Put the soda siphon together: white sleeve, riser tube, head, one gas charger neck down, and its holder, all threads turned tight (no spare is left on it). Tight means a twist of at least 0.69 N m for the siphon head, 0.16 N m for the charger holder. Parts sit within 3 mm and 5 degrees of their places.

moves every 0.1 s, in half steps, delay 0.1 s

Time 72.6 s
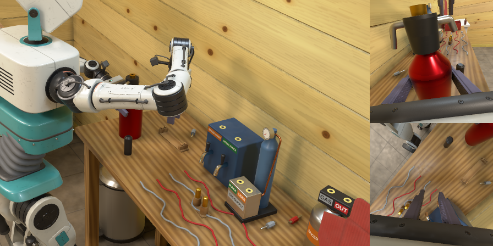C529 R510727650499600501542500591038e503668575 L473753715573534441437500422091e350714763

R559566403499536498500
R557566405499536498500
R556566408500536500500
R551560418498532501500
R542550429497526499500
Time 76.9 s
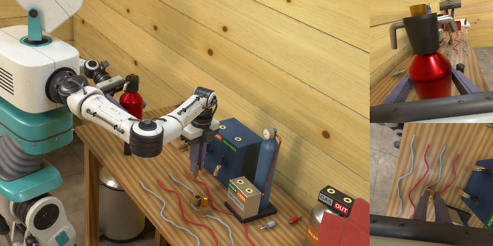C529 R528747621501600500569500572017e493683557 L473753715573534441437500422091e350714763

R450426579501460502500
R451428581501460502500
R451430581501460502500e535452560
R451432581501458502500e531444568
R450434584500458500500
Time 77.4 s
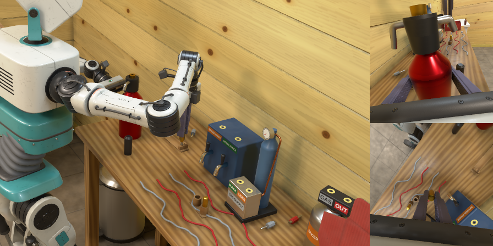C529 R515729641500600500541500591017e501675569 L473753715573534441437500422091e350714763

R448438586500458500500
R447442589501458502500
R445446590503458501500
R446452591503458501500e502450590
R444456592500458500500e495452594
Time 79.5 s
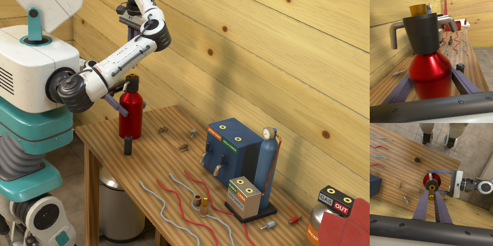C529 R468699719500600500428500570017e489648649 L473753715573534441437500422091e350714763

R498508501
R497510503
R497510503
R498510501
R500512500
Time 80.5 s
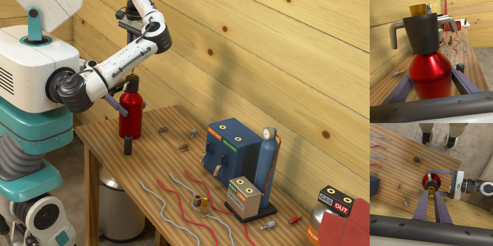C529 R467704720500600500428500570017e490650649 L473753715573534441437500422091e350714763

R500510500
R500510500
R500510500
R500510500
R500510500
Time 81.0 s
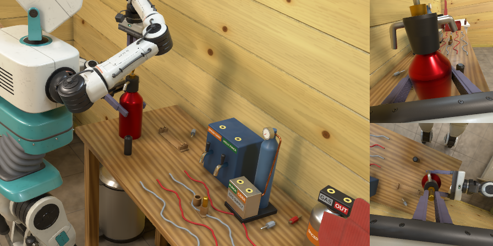C529 R467706720500600500428500570017e491651649 L473753715573534441437500422091e350714763

R500510500
R500510500
hold
R500500500 L500500500
hold
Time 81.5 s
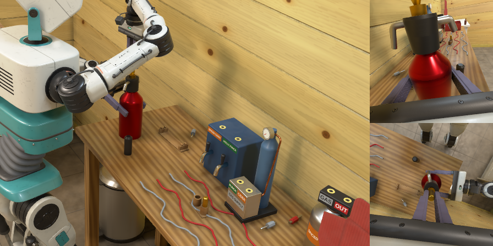C529 R467708720500600500428500570017e491652649 L473753715573534441437500422091e350714763

hold
hold
hold
hold
R500500500500500500521
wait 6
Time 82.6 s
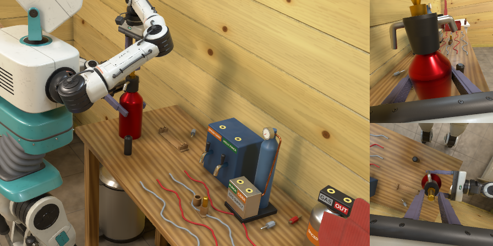C529 R467708720500600500428500570038e491652649 L473753715573534441437500422091e350714763

hold
R500474500
R499448498
R499430485500496500500
R500430468500490500514
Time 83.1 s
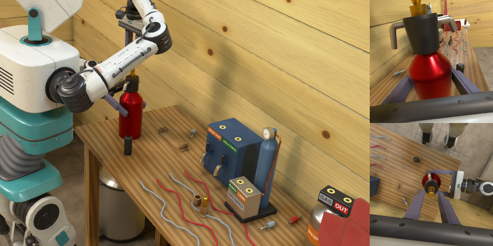C529 R467701719500600500428500569038e490650649 L473753715573534441437500422091e350714763

R503454434500478500500
R504492402500466500500e545496420
R506544403500460500500
R502586422498458501500
R500610443498456501500
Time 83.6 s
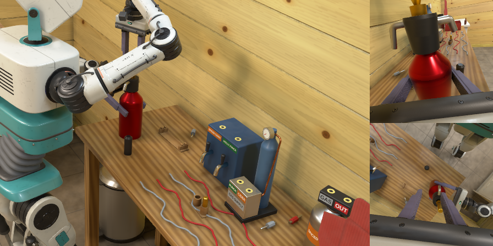C529 R468702697500600501410500544052e500652632 L473753715573534441437500422091e350714763

R503616457498458501500
R501620464498460501500e529558472
R500622468500460500500e522554476
R501622472500462500500
R500620475500464500500
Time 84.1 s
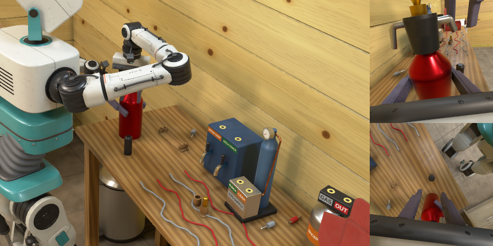C529 R468732688500600500401500510052e507665625 L473753715573534441437500422091e350714763

R499606479500468500500
R499588485500474500500
R501564489500480500500
R502544493500486500500
R501522496
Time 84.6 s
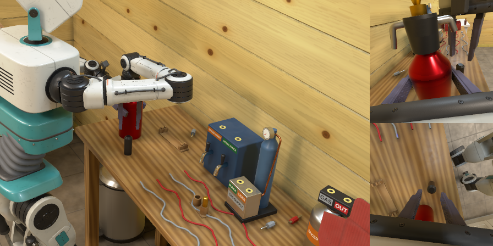C529 R469756684500600500401500485052e510679622 L473753715573534441437500422091e350714763

hold
hold
hold
R500522500
R500544500e500518506
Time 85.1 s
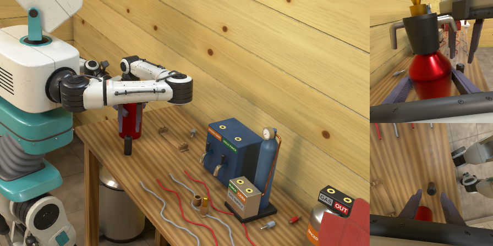C529 R468758684500600500401500484052e510680622 L473753715573534441437500422091e350714763

R500558500e499520509
R498562501
R498552501
R500536500
R500522500
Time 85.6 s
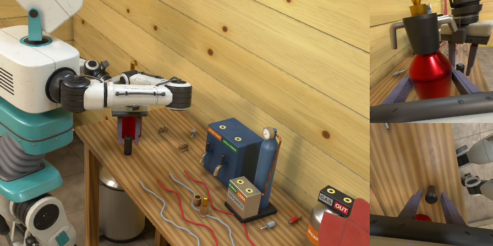C529 R468773684500600500401500484052e510687624 L473753715573534441437500422091e350714763

R500512500
R500504500
R500502500
hold
R500500500500500500472
hold
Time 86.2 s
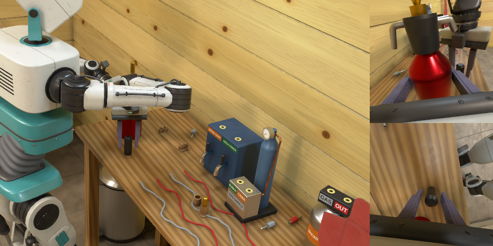C529 R468775684500600500401500484052e510689624 L473753715573534441437500422091e350714763

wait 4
R500500500500500500492
hold
hold
R500474500
R500446500500494500500
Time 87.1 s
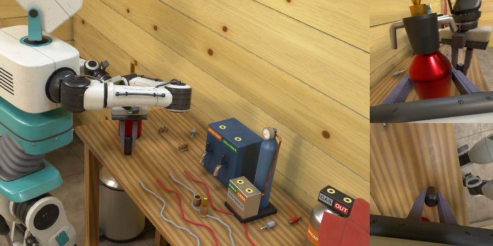C529 R468775684500600500401500484030e510689624 L473753715573534441437500422091e350714763

R502422499500478500500
R500408500500460500500
R500400500500442500500e498448494
R500400500498432501500e496444495
R500402500498428501500
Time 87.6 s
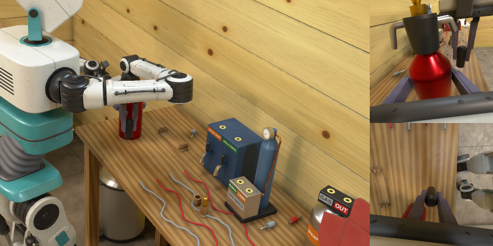C529 R468754684500600501410501457030e510678621 L473753715573534441437500422091e350714763

R500402500500426500500
R501402502500424500500
R501404502500424500500
R499408504500422500500
R500410506499420498500e489464512
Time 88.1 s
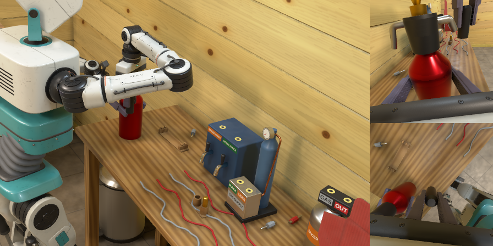C529 R468727684500600501459500409030e509667620 L473753715573534441437500422091e350714763

R499412511499418498500e486464521
R499414517500418500500e481454519
R500422525498416501500e474440517
R498426532500414500500e468436519
R497434543502412499500e467444528
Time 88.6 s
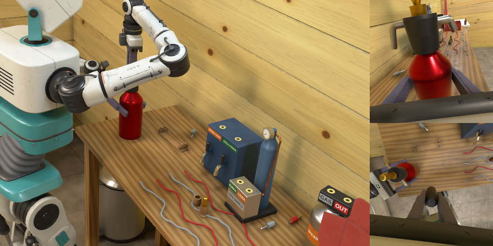C529 R468701689500600499541500409030e502652626 L473753715573534441437500422091e350714763

R498444551502412499500e466456537
R499456561500414500500e461462547
R500466570500416500500e461474555
R497478568502426499500e467492559
R497490562502440499500e474506555
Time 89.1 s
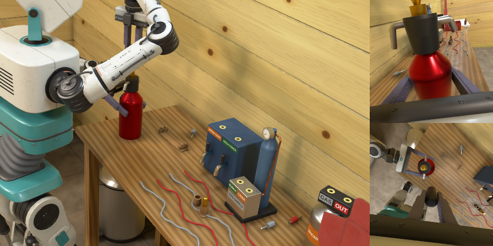C529 R468689703500600499591500459030e494643636 L473753715573534441437500422091e350714763

R499496549502456499500e478508543
R500498534502470499500e484506528
R499500517502484499500e492502513
hold
hold
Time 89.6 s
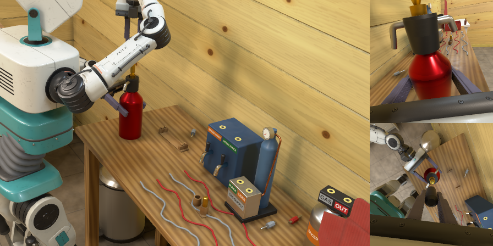C529 R467687714500600500600500496030e488645646 L473753715573534441437500422091e350714763

hold
R502508514
R503516528
R501530527
R499544517
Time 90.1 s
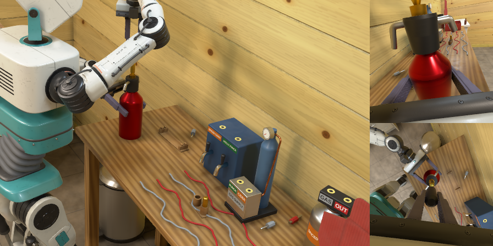C529 R467689717500600500600500496030e487646649 L473753715573534441437500422091e350714763

R500558506
R501566502e520526496
R500560500e517522494
R500544500e512518498
R500522500e506510500
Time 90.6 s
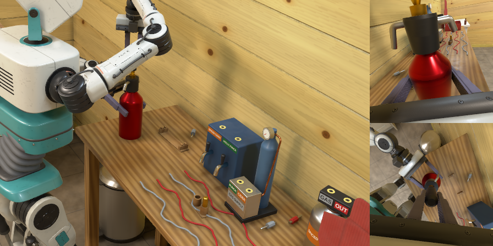C529 R467705719500600500600500496030e491653650 L473753715573534441437500422091e350714763

hold
hold
hold
R500502500
R500506500
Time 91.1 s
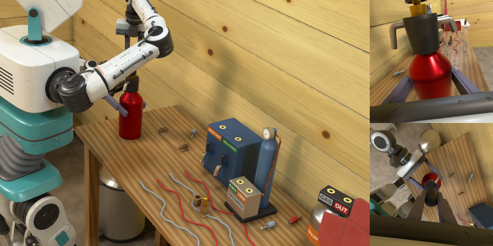C529 R467707719500600500600500495030e492654650 L473753715573534441437500422091e350714763

R500508500
R500508500
R502508499
R502508499
R500506500
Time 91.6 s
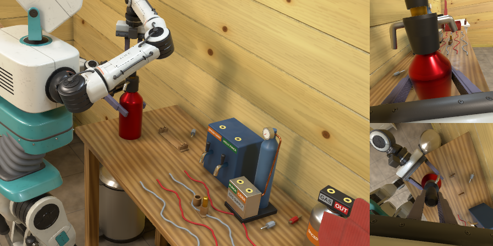C529 R467709719500600500600500496030e492655650 L473753715573534441437500422091e350714763

R500500500 L500500500500500500500
hold
hold
hold
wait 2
R500500500498528501500
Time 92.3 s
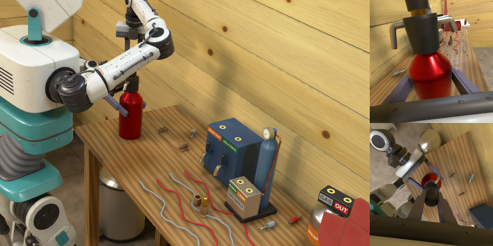C529 R467709719500600500600500496030e492655650 L473753715573534441437500422091e350714763

R500500500498560501500
R500500500500586500500e496486495
R500500500500602500500
R500500500500610500500e492480496
R500500500500612500500
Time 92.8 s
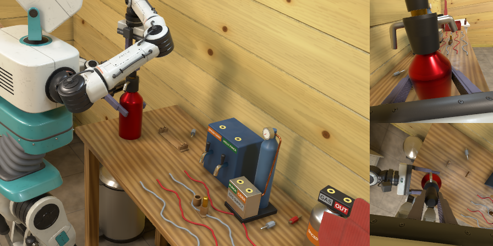C529 R467709719500600500566500425030e491651649 L473753715573534441437500422091e350714763

R500500500500612500500e492480494
R500500500500612500500
R500500500500612500500e490478495
R502500499500612500500
R502500499500612500500e487476494
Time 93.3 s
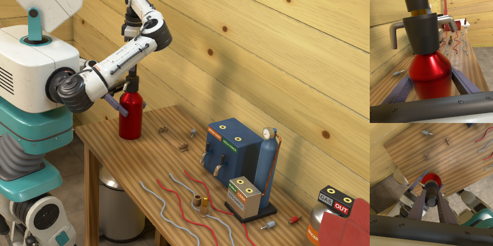C529 R467709719500600500478500402030e489647648 L473753715573534441437500422091e350714763

R502500499500614500500
R500500500500614500500e484476497
R500500500499612498500
R500500500499612498500e482474497
R502500499500612500500
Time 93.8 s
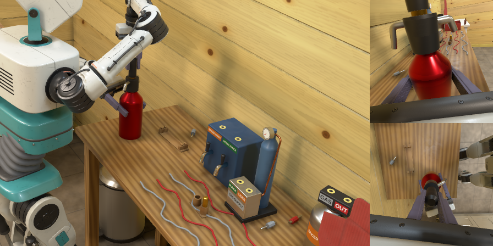C529 R467710720500600500402500481030e485640646 L473753715573534441437500422091e350714763

R502500499500612500500e478474497
R499500498499612498500
R499500498499612498500e474474498
R502500499499612498500e485486501
R502500499500612500500e496496501
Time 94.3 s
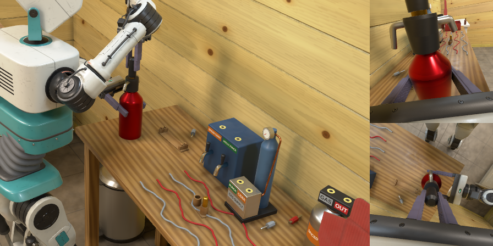C529 R467710720500600500427500569030e480635646 L473753715573534441437500422091e350714763

R500500500500612500500e498498501
R499500498499612498500e498500501
R499500498500612500500
R499500498500614500500e500500500
R500500500498612501500
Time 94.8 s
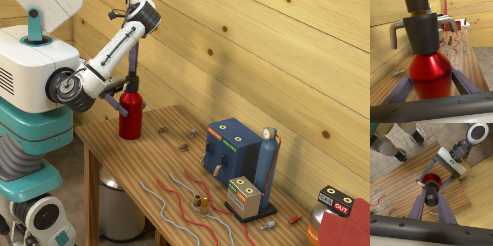C529 R467710719500600500523500597030e479634646 L473753715573534441437500422091e350714763

R500500500498612501500
R500500500500608500500e470474499
R497500499500590500500
R500500500500564500500
R500500500500534500500
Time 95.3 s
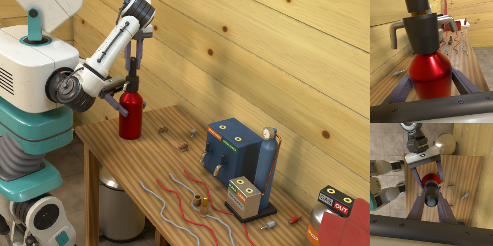C529 R467710719500600500594500535030e474629646 L473753715573534441437500422091e350714763

hold
R500500500500502500500
hold
R500500500500500500512
hold
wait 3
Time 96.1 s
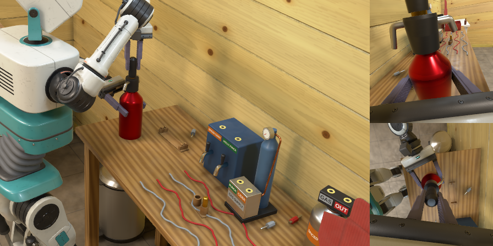C529 R467710719500600500595500530038e474629646 L473753715573534441437500422091e350714763

hold
R500500500500496500500
R500500500500472500500
R500500500500444500500
R502500499500416500500e520516502
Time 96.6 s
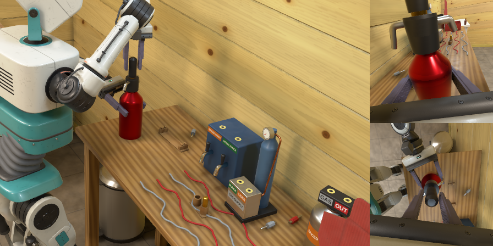C529 R467710719500600500592500538042e475630646 L473753715573534441437500422091e350714763

R500500500500398500500
R500500500500390500500
R500500500500388500500e524524503
R500500500500388500500
R500500500500388500500e518522505
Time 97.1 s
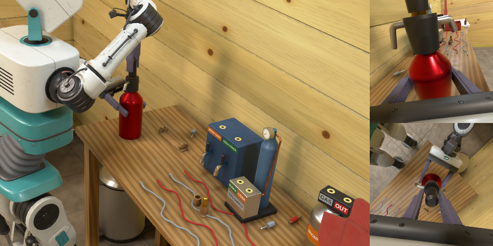C529 R467710719500600500525500597042e481636646 L473753715573534441437500422091e350714763

R500502500500388500500
R500500500500388500500
R500500500500388500500e515522506
R500500500499388498500
R500500500499388498500
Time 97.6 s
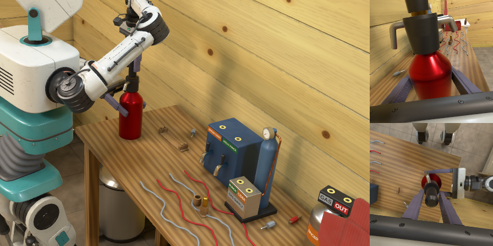C529 R467710719500600500422500562042e487643647 L473753715573534441437500422091e350714763

R500502500500388500500e512520504
R500500500500388500500
R500500500500388500500
R500500500500388500500e508520506
R500500500500388500500
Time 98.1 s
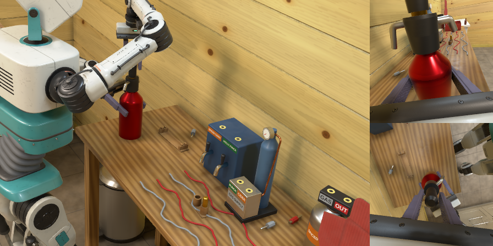C529 R467710719500600501404500473042e490649648 L473753715573534441437500422091e350714763

R500500500499388498500e506516506
R500500500500388500500
R500500500500388500500e506516504
R500502500500388500500
R500500500500388500500e504516505
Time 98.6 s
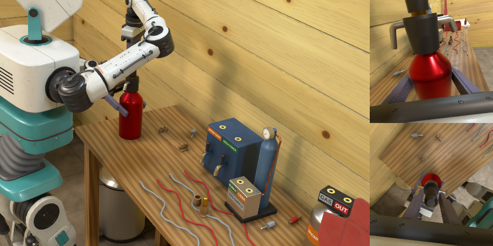C529 R467710719500600500476500403042e492653649 L473753715573534441437500422091e350714763

R500500500500388500500
R500500500500388500500e503514503
R500500500500386500500
R500500500500386500500
R500500500500392500500e503510501
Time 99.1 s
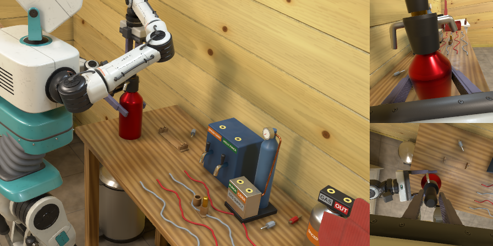C529 R467710719500600500573500431042e493658651 L473753715573534441437500422091e350714763

R500500500500412500500
R500500500500436500483
R500500500500466500500
R500500500
R500500500500498500500
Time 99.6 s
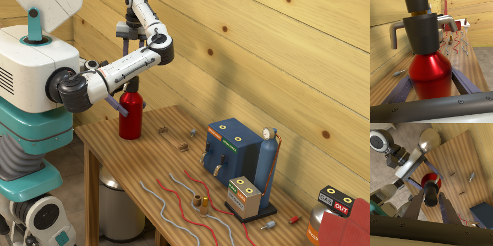C529 R467710719500600500600500495042e493660652 L473753715573534441437500422091e350714763

R500500500
R500500500
R500500500500506500500
R500500500500528500494
R500500500500556500500e499490496
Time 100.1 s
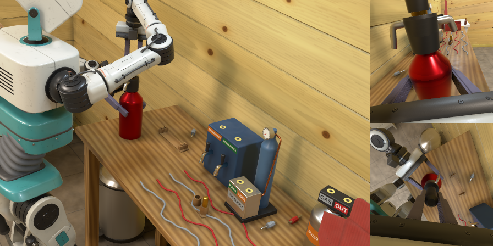C529 R467710719500600500600500494030e493660652 L473753715573534441437500422091e350714763

R500500500500584500500
R500500500500604500500
R500500500500610500500e498484492
R502500499502612499500
R502500499500612500500
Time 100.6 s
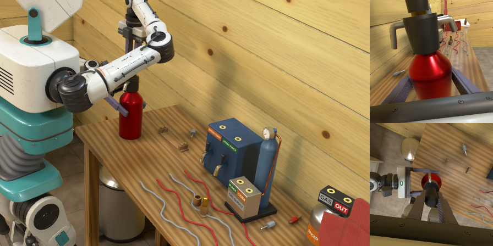C529 R467710719499600500558500419030e493657650 L473753715573534441437500422091e350714763

R503500501500612500500e496482495
R500500500499614498500
R500500500499614498500
R502500499499612498500e492480494
R502500499499612498500
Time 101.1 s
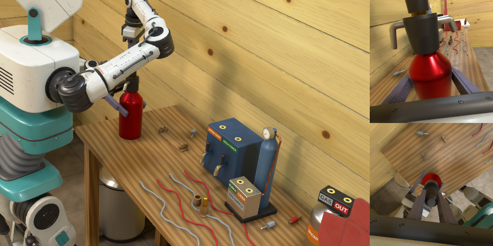C529 R467710720499600500468500405030e492654649 L473753715573534441437500422091e350714763

R502500499499612498500e490476495
R502500499499612498500
R501500497499612498500
R499500498499612498500e488478496
R500500500500612500500
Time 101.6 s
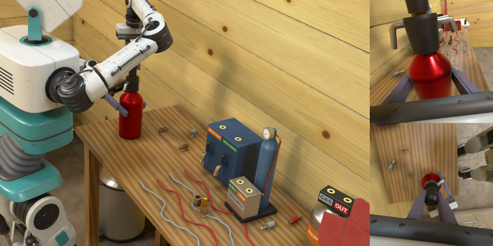C529 R467710720500600501400500491030e489647647 L473752715573534441437500422091e350714763

R500500500498612501500e484474497
R499500498498612501500
R499500498500612500500
R499500498500612500500e482476497
R499500498498614501500
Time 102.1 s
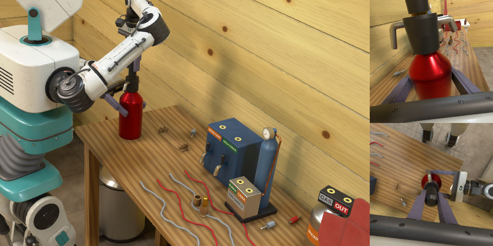C529 R467710720500600500443500582030e486641646 L473752715573534441437500422091e350714763

R500500500498614501500e479474499
R500500500500612500500
R499500498500612500500
R499500498500612500500e475476500
R500500500500612500500
